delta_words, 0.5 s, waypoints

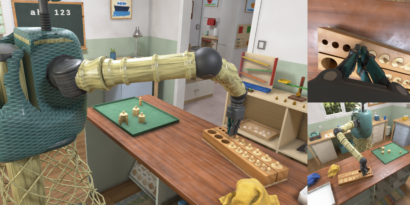R 458 639 1256, 0 100 0, 42 0 -91, 5. Base. Camera 727, 1 36 93, 100 -3 0

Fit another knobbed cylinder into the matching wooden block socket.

R down 7 close 5 B500500500
